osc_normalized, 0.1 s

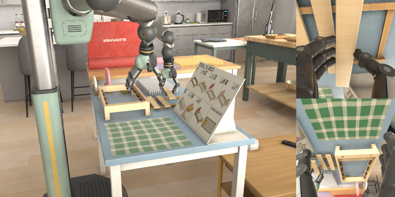R 315 -300 227, 1 26 -97, -100 1 0, 126, tips 0 -75 145, 23 74 147, 0 74 147, -23 74 147. L 554 52 71, 2 0 -100, 99 -17 2, 29, tips 0 23 144, 23 -24 146, 0 -24 146, -23 -24 146. Base. Camera 15 -1417 534, 26 92 -31, 96 -28 -3

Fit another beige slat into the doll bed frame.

[0.000, 0.000, 0.000, 0.000, 0.000, 0.000, -1.00, 0.000, 0.000, 0.000, 0.000, 0.000, 0.000, 0.000, 0.000, 0.000, 0.000, 0.000, 0.000, -0.089, -0.004, 0.067, 0.005, -0.014, -0.105, 0.78, 0.000, 0.000, 0.000, 0.000, 0.000, 0.000, 0.000, 0.000, 0.000, 0.000, 0.000, 0.000, 0.000, 0.000, 0.000]
